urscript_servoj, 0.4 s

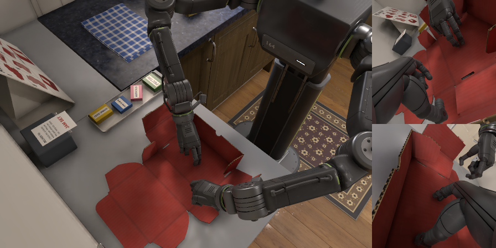R joints 93 34 -114 98 89 -30 0, 519 -35 14, 1 1 -100, 43 90 2, 77, tips 14 -3 104, 20 86 105, 5 87 105, -8 34 56, -18 33 50. L joints 77 30 -80 61 111 -62 -62, 622 111 47, 7 -5 -100, -14 99 -6, 26, tips 13 -13 91, 13 -66 92, 5 -36 62, -9 -34 55, -18 -33 50. Torso joints 747. Base. Camera 886 275 841, -42 -39 -82, -70 71 2
servoj([1.6229, 0.5854, -1.9859, 1.7077, 1.5557, -0.5217, -0.0069]) # right
rq_move(11) # right
set_thumb([0.014, -0.003, 0.104]) # right
set_index([0.020, 0.086, 0.105]) # right
set_middle([0.005, 0.087, 0.105]) # right
set_ring([-0.008, 0.034, 0.056]) # right
set_little([-0.018, 0.033, 0.050]) # right
servoj([1.3381, 0.5280, -1.3942, 1.0696, 1.9420, -1.0772, -1.0848]) # left
rq_move(174) # left
set_thumb([0.013, -0.013, 0.091]) # left
set_index([0.013, -0.066, 0.092]) # left
set_middle([0.005, -0.036, 0.062]) # left
set_ring([-0.009, -0.034, 0.055]) # left
set_little([-0.018, -0.033, 0.050]) # left
set_torso([0.747])
set_base([0.000, 0.000, 0.0000])

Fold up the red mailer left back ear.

servoj([1.6041, 0.5741, -1.9928, 1.6880, 1.5616, -0.5202, -0.0214]) # right
rq_move(3) # right
set_thumb([0.014, -0.004, 0.104]) # right
set_middle([0.006, 0.091, 0.105]) # right
servoj([1.2804, 0.4993, -1.3610, 0.8606, 2.0506, -1.1079, -1.2274]) # left
rq_move(173) # left
set_thumb([0.013, -0.012, 0.091]) # left
set_index([0.013, -0.065, 0.092]) # left
set_middle([0.005, -0.037, 0.061]) # left
set_little([-0.018, -0.033, 0.049]) # left
set_base([0.000, 0.000, -0.0001])
